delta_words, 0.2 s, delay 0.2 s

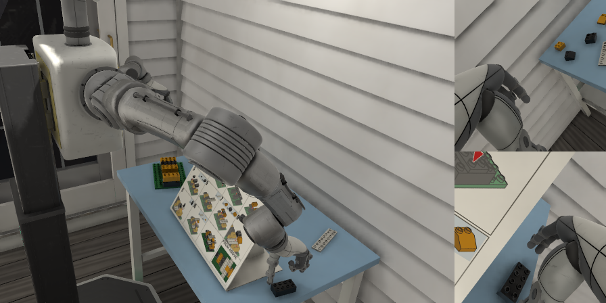R 200 766 791, 0 100 0, 88 0 48, 88, tips 10 -1 134, 26 103 136, 7 103 135, -11 43 71. L -269 670 1672, 0 100 0, -98 0 -21, 49, tips 11 -6 134, 16 -95 135, 7 -47 80, -11 -44 71. Base. Camera 1572, 3 46 89, 100 -6 0

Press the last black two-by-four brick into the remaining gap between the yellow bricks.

R down 8 near 1 close 5t501505500i500497500m500496500r500500500 L right 0 open 1t500500500m500500500r499500499 B500500500
